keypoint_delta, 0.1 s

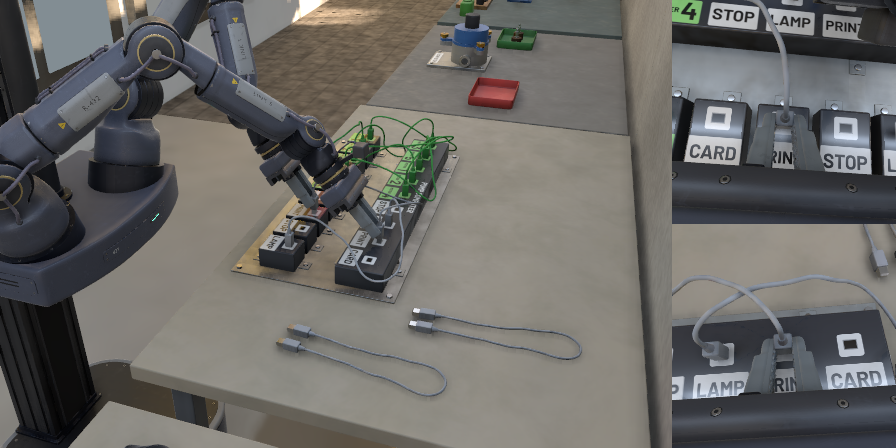R 74 678 1146, 62 76 -21, -33 0 -95, 15. L -57 676 1263, 55 81 -19, -32 0 -95, 15. Base. Camera 754, 0 50 86, 100 0 0

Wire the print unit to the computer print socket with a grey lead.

R500508500495500485505499513 L500507500505501513495501485 B500500500
